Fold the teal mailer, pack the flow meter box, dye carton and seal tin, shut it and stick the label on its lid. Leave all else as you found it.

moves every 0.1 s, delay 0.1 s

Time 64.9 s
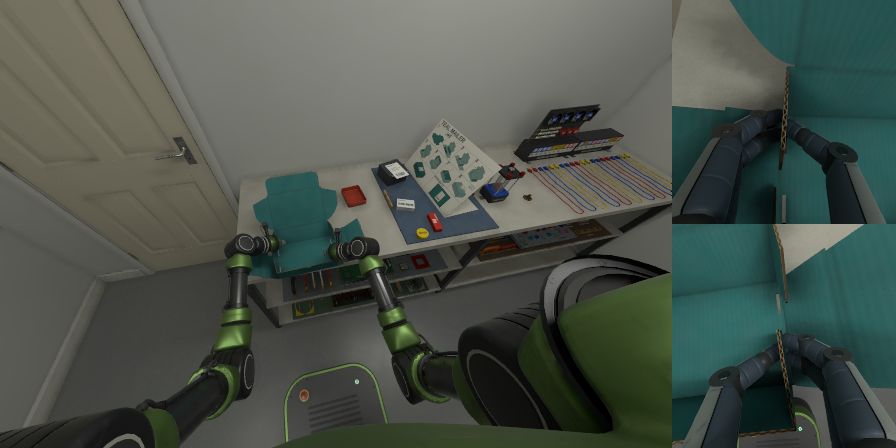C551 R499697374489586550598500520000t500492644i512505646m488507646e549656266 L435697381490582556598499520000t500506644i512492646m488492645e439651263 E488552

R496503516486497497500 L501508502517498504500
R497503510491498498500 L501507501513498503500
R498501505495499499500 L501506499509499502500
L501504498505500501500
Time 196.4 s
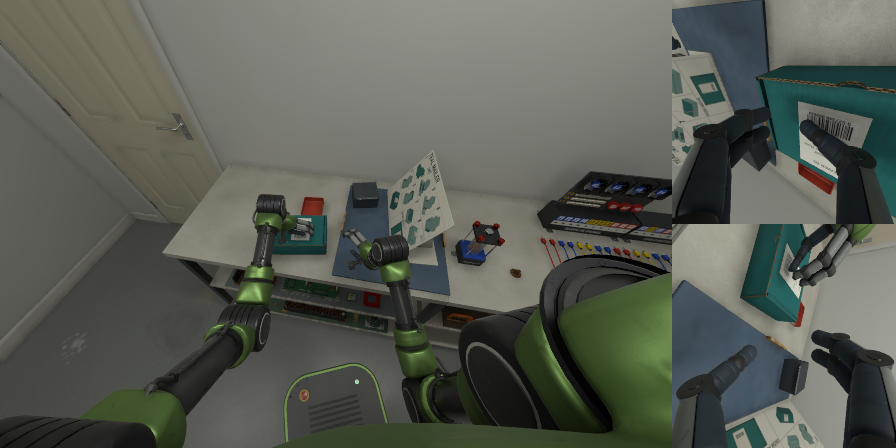C551 R513668363450550571471413541060t500461645i512538646m488538647e553656252 L471680384562577517422558522032t500526647i512477647m488477647e446640285 E488552

L503517499
L500517499
L499511499
L500506498
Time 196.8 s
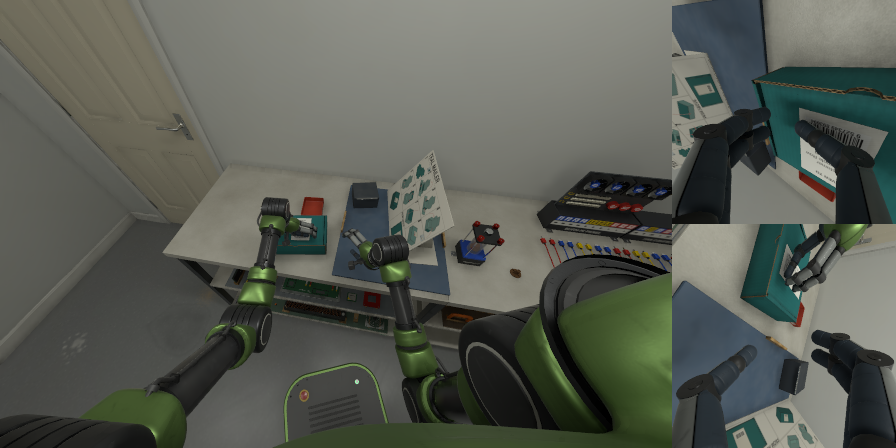C551 R513668363450550571471413540060t500461645i512538646m488538647e553656252 L473684385562577517422558522026t500521644i512477647m488477647e447641285 E488552

L501495498t500507502
L502485501t500509503
L502482517t500509503
L501486531t500503501
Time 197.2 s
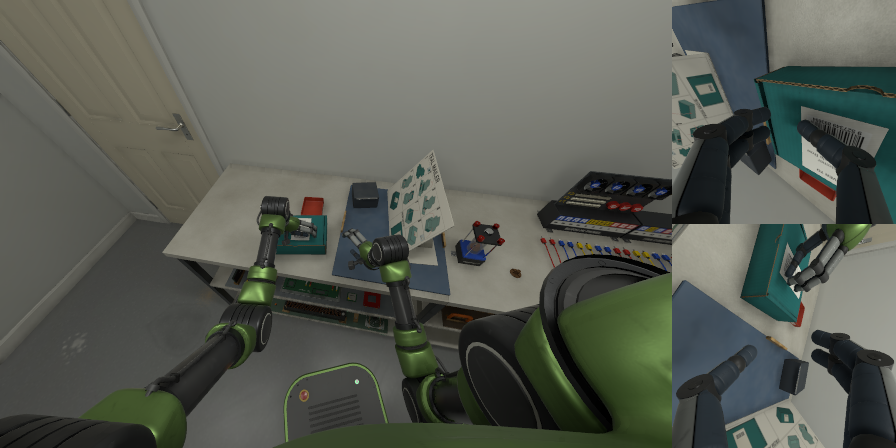C551 R513668363450550571471413541060t500461645i512538646m488538647e553656252 L473682385562577517422558522031t500525646i512477647m488477647e447640286 E488552

L500499528t500499500
L499511515t500497499
L499517503
L500516499
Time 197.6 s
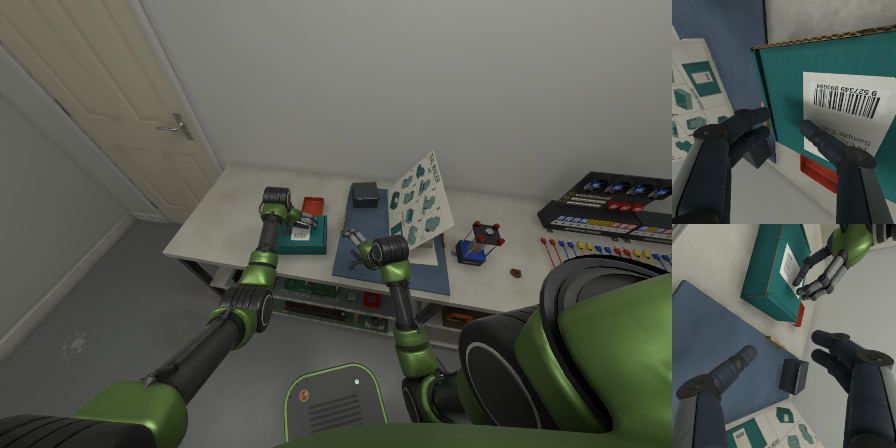C551 R513668363450550571471413541060t500461645i512538646m488538647e553656252 L473682394562577516422558522031t500525646i512477647m488477647e447634294 E488552

L500511497
Lt500504501
Lt500507502
Lt500509503
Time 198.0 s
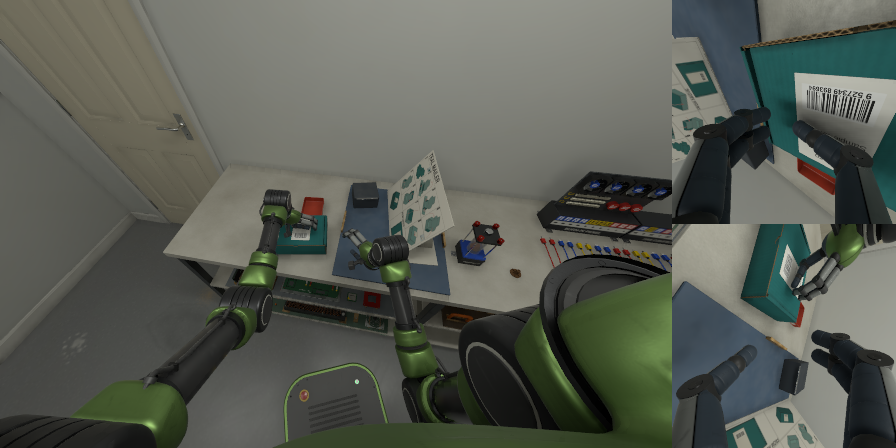C551 R513668363450550571471413540060t500461645i512538646m488538647e553656252 L472684395562577518422558523024t500518643i512477647m488477647e448634295 E488552

Lt500510504
Lt500512504
Lt500513504
Lt500514504
Lt500515504
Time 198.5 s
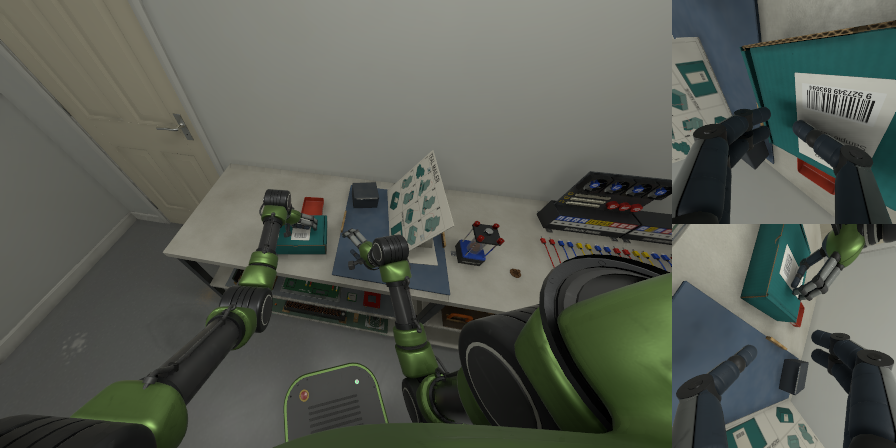C551 R513668364450550571471413540060t500461645i512538646m488538647e553656253 L472684395561577518421558523024t500519644i512477647m488477647e447634295 E488552

R501499499 Lt500516504
Lt500517504
Lt500518504
R500499499 Lt500519504
Lt500520504
Lt500520504
Lt500521504
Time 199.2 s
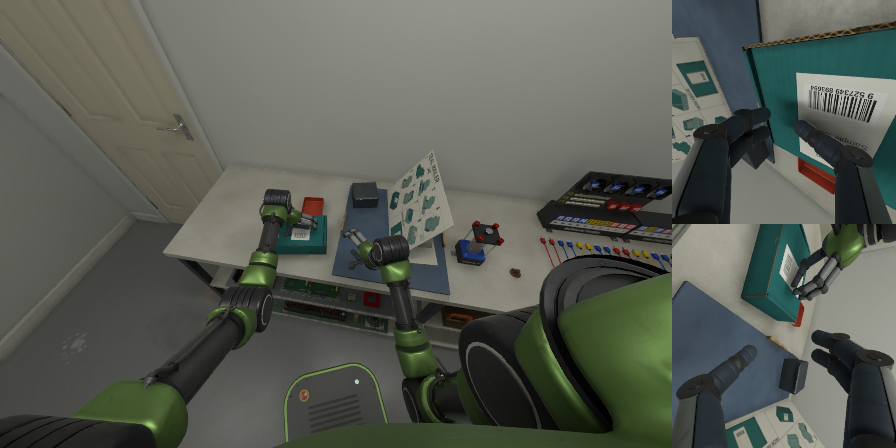C551 R513667363450550571471413540060t500461645i512538646m488538647e553656253 L472683395561577518421558523026t500520645i512477647m488477647e447634295 E488552

L501503498t500522504
L501493498t500522504
L500487507t500522503
L498486524t500519502
L498494530
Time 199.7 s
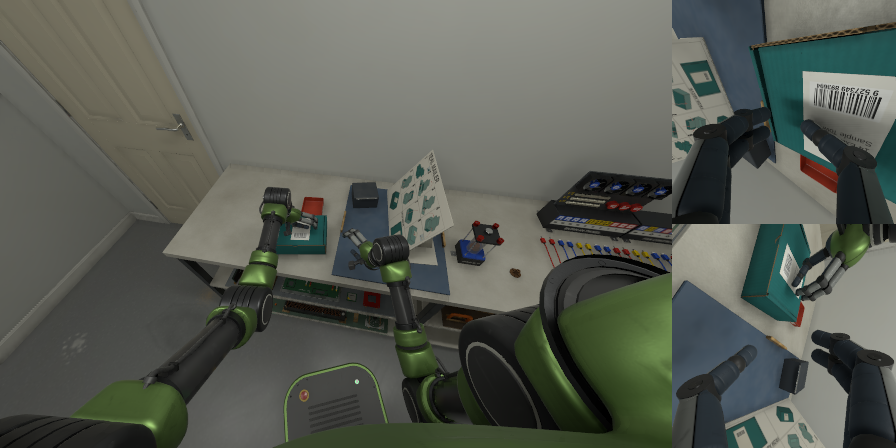C551 R513668363450550571471413541060t500461645i512538646m488538647e553656252 L473681395562577517422558522036t500531647i512477647m488477647e447633296 E488552

L499505522t500505500
L499514508t500500501
L500519500t500498500
L501519498t500498500
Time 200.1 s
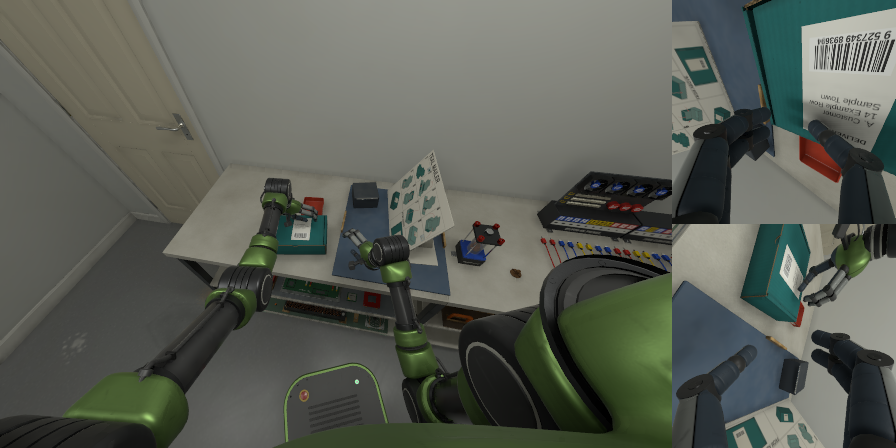C551 R513667363450550571471413540060t500461645i512538646m488538647e553656252 L472680404561577517421558522040t500534647i512477647m488477647e448625304 E488552

R500501501 L503518497499500499500t500500499
L504509497t500503501
L505495496t500506502
L492487496
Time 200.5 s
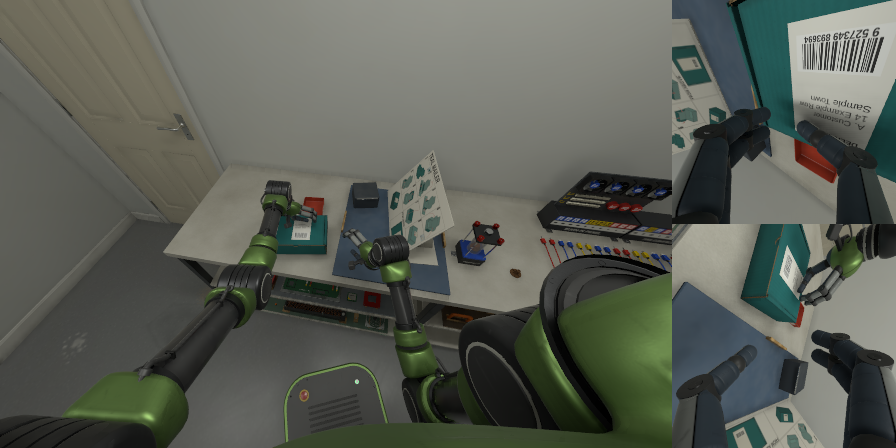C551 R513668363450550571471413540060t500461645i512538646m488538647e554656253 L471683405561577518421557522028t500523644i512477647m488477647e448624305 E488552

L468485497t500506502
L457492498t500499500
L468505498t500496499
L486515498t500495499
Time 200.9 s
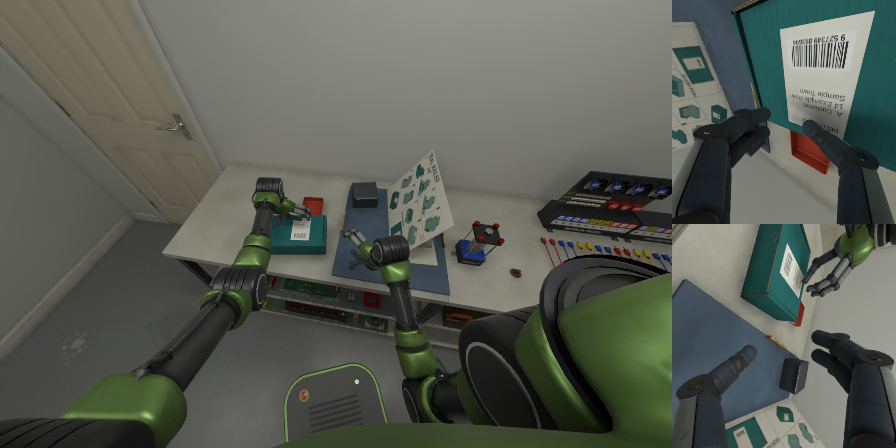C551 R513668363450550571471413541060t500461645i512538646m488538647e553656251 L463679403561577517421558522035t500529647i512477647m488477647e443625303 E488552

L497517499
L500513499
L502510498
L503502497t500505502
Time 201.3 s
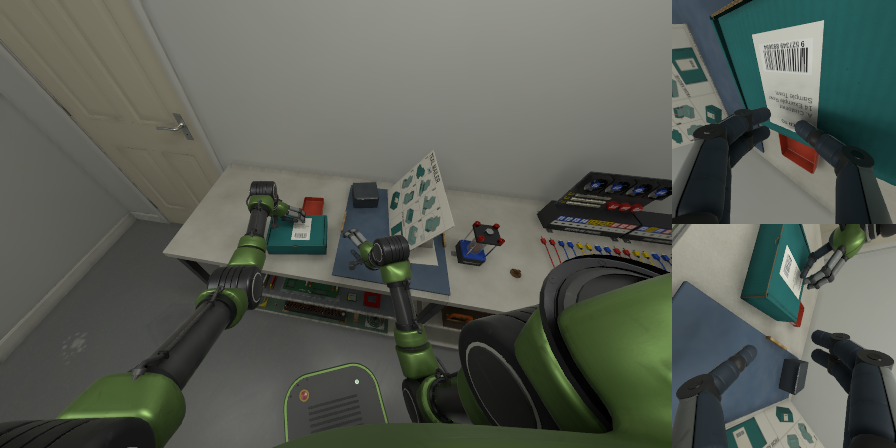C551 R513667363450550571471413540060t500461645i512538646m488538647e553656252 L459683404562577517422558522025t500520644i512477647m488477647e442625304 E488552

L503490497t500508502
L503484488t500509503
L501484472t500507502
L500494465t500501500
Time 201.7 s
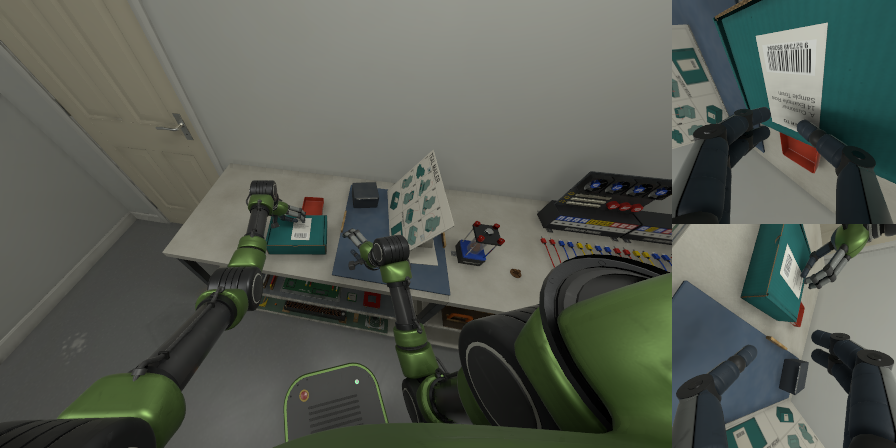C551 R513668363450550571471413541060t500461645i512538646m488538647e553656251 L460681402562577517421558522030t500525646i512477647m488477647e442626302 E488552

L500506473t500498499
L500514488
L500518497
L500514500t500499500
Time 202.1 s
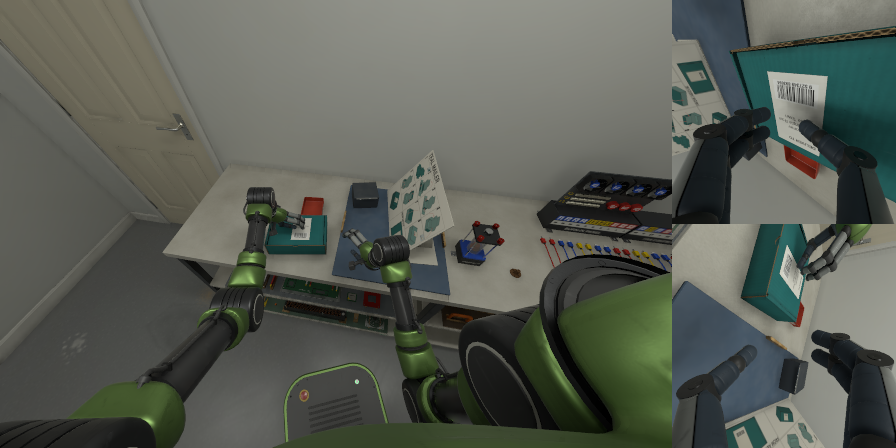C551 R513667363450550571471413540060t500461645i512538646m488538647e553656252 L460682394562577517421558522031t500525646i512477647m488477647e442634294 E488552

hold
L502501498t500505502
L503489497t500508503
L502483487t500509503
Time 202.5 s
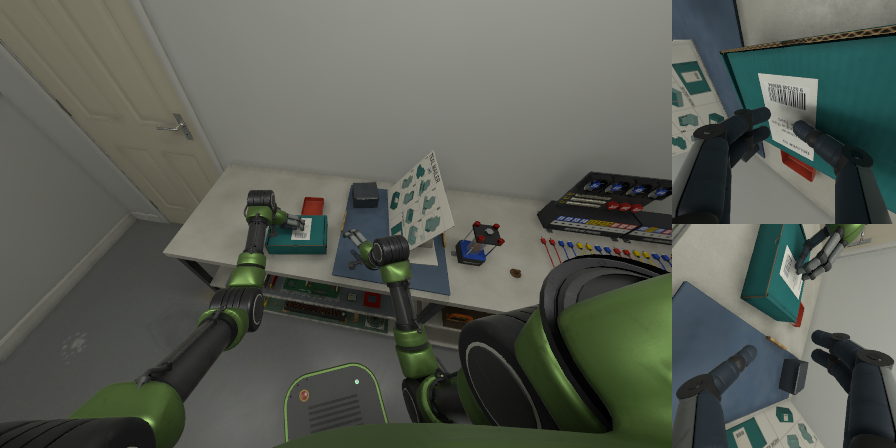C551 R513668363450550571471413540060t500461645i512538646m488538647e553656252 L459684394561577517421558522024t500519644i512477647m488477647e442634294 E488552

L501484472
L500494466t500501500
L499507475t500498499
L499515489
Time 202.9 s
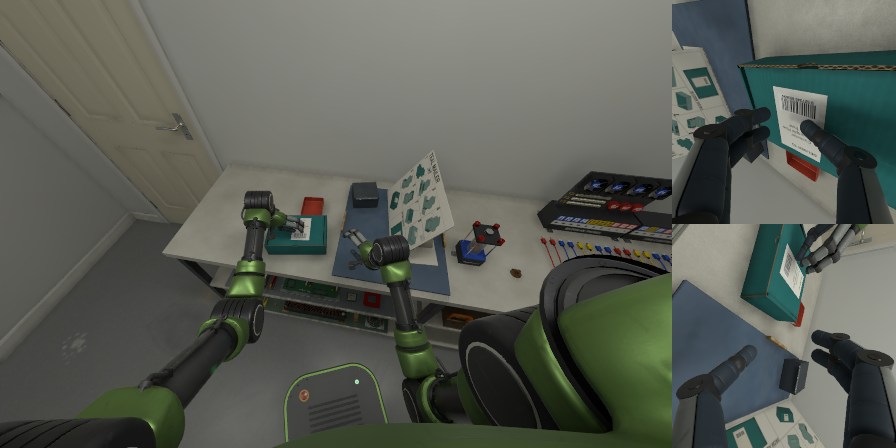C551 R513668363450550571471413541060t500461645i512538646m488538647e553656251 L460680386561577517421558522033t500527646i512477647m488477647e442639287 E488552

L500518498
L500514500t500499500
L501509499
L502507498t500505502
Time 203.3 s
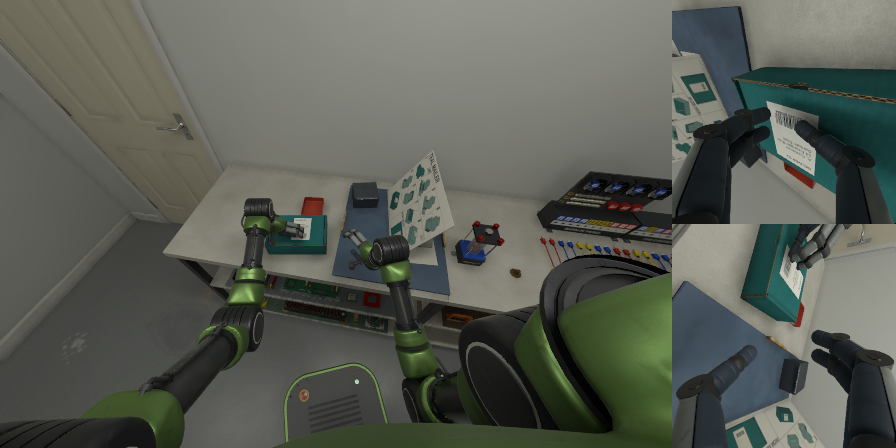C551 R513668363450550571471413540060t500461645i512538646m488538647e553656252 L459684385562577517421558522025t500520644i512477647m488477647e442641285 E488552

Lt500507503
Lt500509503
Lt500510503
Lt500512504
Lt500513504
L503503498t500522503i500493500m500492500
L503499498t500533502i500485500m500485500
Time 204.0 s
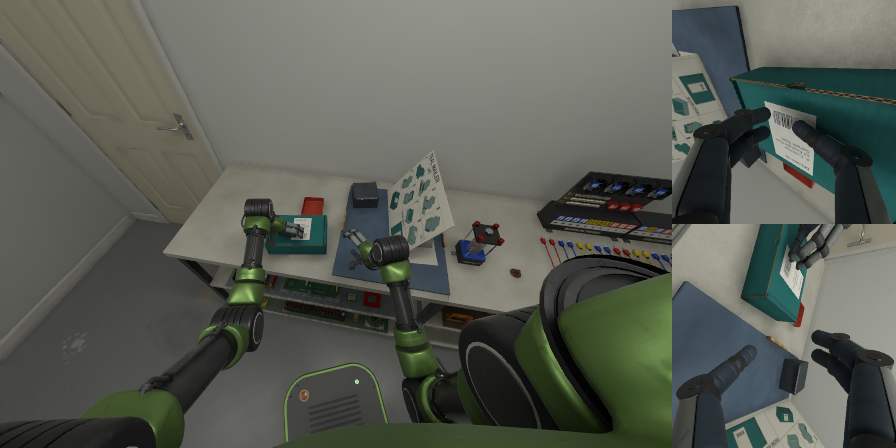C551 R513668363450550571471413540060t500461645i512538646m488538647e553656252 L459684385561577518421557522024t500518644i512477647m488477647e442641285 E488552

L500492498t500536501m500486500
L494485499t500537500
L482481498t500532498
L467479496t500524498
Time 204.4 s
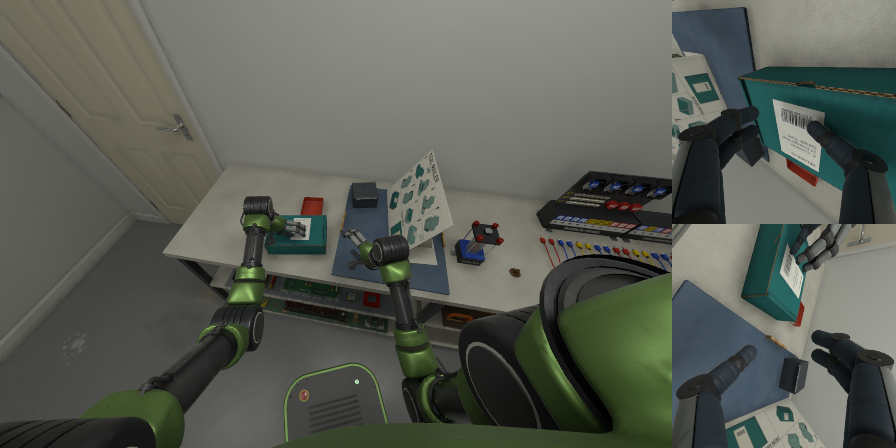C551 R513668363450550571471413540060t500461645i512538646m488538647e553656253 L459681385561577517421558522059t500539646i512464647m488464647e442641286 E488552

L453477494t500512498
L444475493t500489501
L441475492t500480502
L441476493t500481502
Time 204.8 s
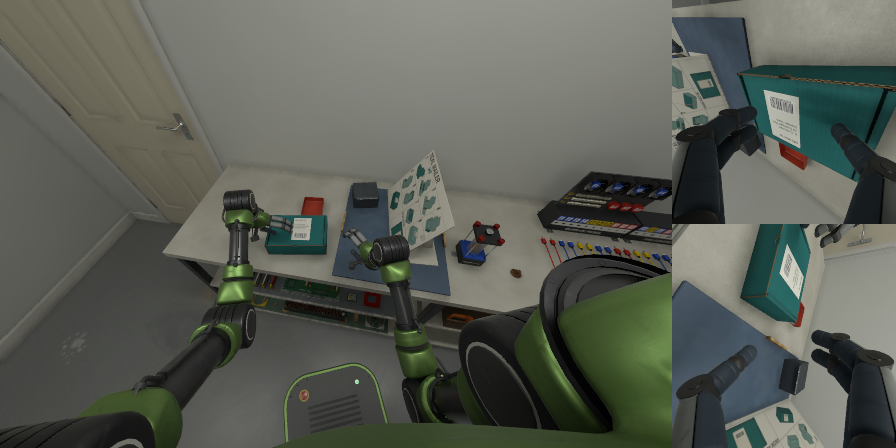C551 R513668363450550571471413541060t500461645i512538646m488538647e553656252 L445673382562577517422558522079t500559644i512462647m488462647e437640285 E488552

L447480494
L458484495t500495500
L472489496
hold
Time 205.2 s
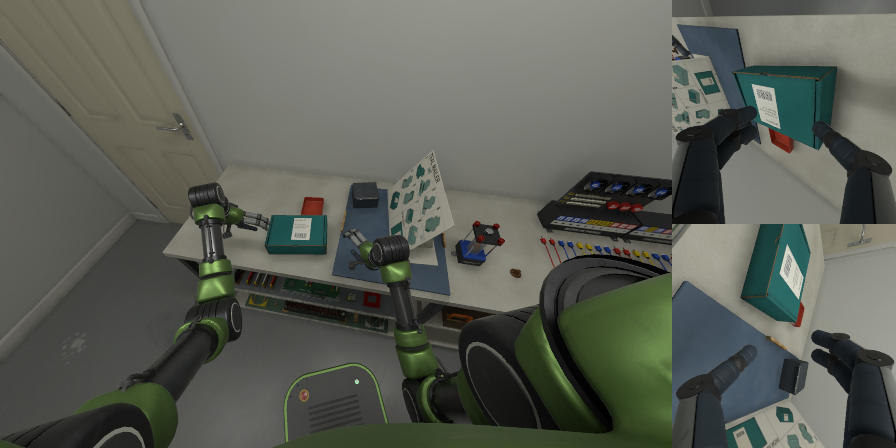C551 R513668363450550571471413540060t500461645i512538646m488538647e553656252 L428666381562577517422558522061t500541646i512462647m488462647e429637288 E488552

hold
hold
hold
hold
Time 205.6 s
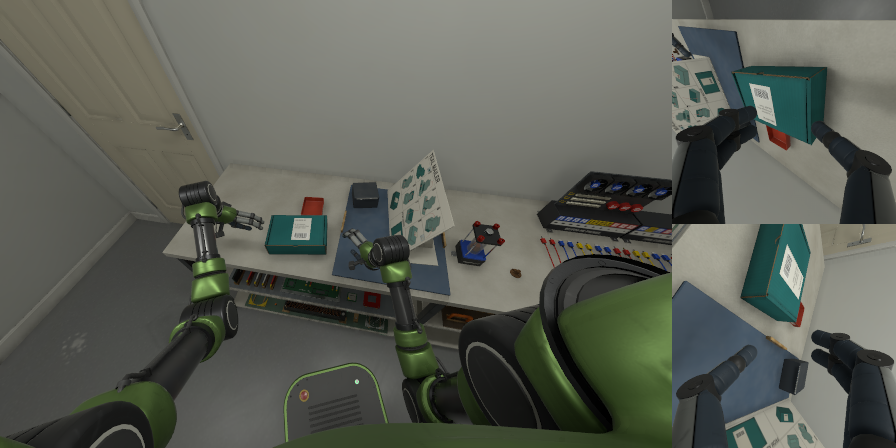C551 R513667363450550571471413540060t500461645i512538646m488538647e553656252 L422664380562577517422558522060t500539646i512462647m488462647e427637288 E488552

hold
L500499499
hold
hold
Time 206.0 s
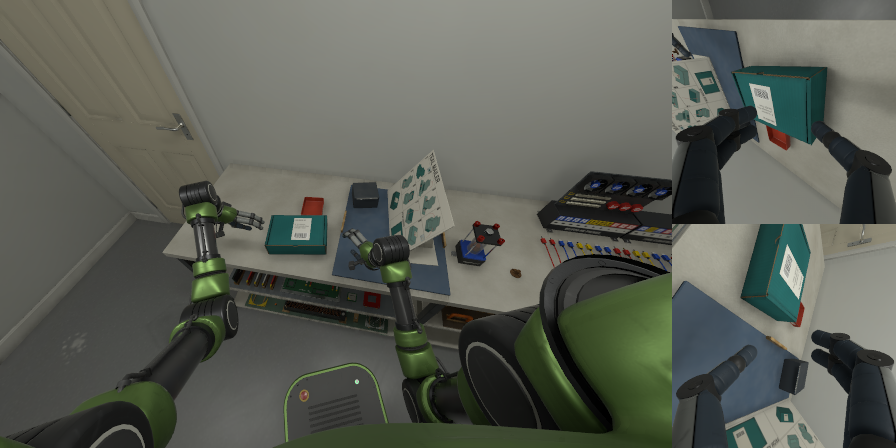C551 R513668363450550571471413541060t500461645i512538646m488538647e554656252 L422665380562577517422558522060t500539646i512462647m488462647e427637288 E488552

hold
hold
hold
hold
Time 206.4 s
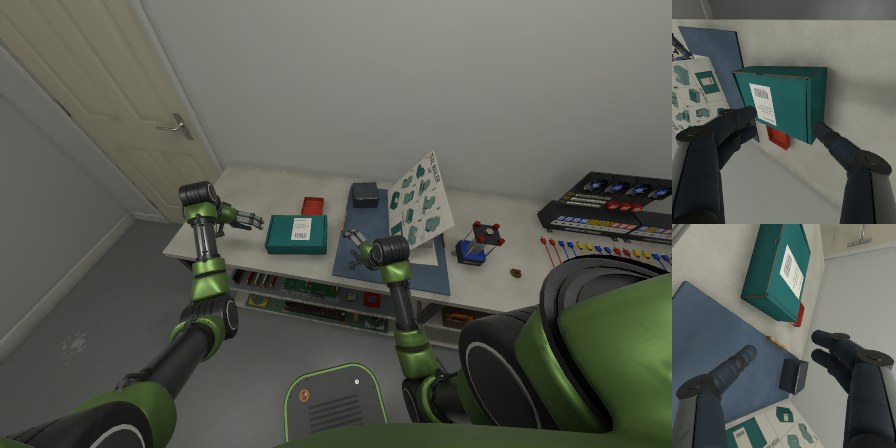C551 R513668363450550571471413540060t500461645i512538646m488538647e553656252 L422664380562577517422558522060t500539646i512462647m488462647e427637288 E488552

done
